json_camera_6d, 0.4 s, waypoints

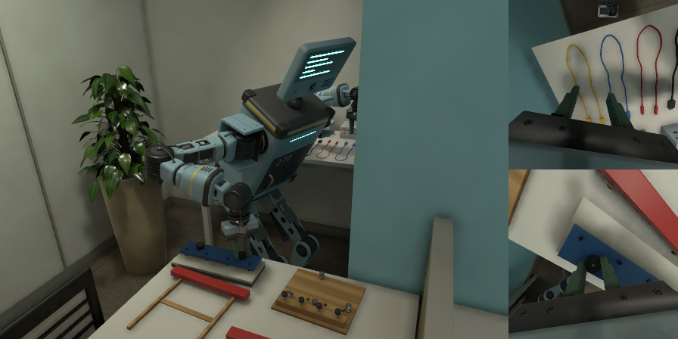R -41 274 1270, 4 92 39, -92 19 -34, 27. L 531 -190 2008, 5 92 39, -61 -28 74, 50. Base. Camera 1547, -5 -92 -38
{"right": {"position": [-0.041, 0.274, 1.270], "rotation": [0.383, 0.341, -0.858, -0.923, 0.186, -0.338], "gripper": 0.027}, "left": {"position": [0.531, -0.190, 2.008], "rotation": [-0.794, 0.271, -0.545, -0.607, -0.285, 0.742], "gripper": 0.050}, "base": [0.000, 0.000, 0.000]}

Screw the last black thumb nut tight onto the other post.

{"right": {"position": [-0.041, 0.274, 1.270], "rotation": [0.402, 0.333, -0.853, -0.914, 0.193, -0.356], "gripper": 0.017}, "left": {"position": [0.531, -0.190, 2.007], "rotation": [-0.798, 0.277, -0.536, -0.600, -0.284, 0.747], "gripper": 0.050}, "base": [0.000, 0.000, 0.001]}
